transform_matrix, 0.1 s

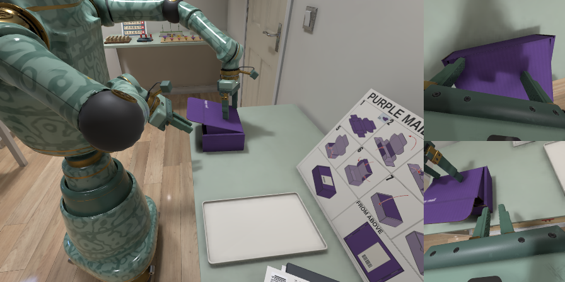R 412 -131 130, 76 10 -64, 8 -100 -6, 18. L 572 27 95, 2 -14 -99, -44 -89 12, 109. Base. Camera 432 -745 505, 7 81 -58, 100 -9 -1
right matrix: 0.646 0.080 0.759 0.412 0.010 -0.995 0.097 -0.131 0.763 -0.056 -0.644 0.130; gripper: 0.018
left matrix: 0.900 -0.435 0.024 0.572 -0.428 -0.893 -0.140 0.027 0.082 0.115 -0.990 0.095; gripper: 0.109
base: 0.000 0.000 0.000

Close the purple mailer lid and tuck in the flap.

right matrix: 0.762 0.055 0.645 0.405 0.016 -0.998 0.066 -0.095 0.647 -0.040 -0.761 0.124
left matrix: 0.900 -0.435 0.019 0.572 -0.434 -0.900 -0.028 0.025 0.029 0.017 -0.999 0.081; gripper: 0.110
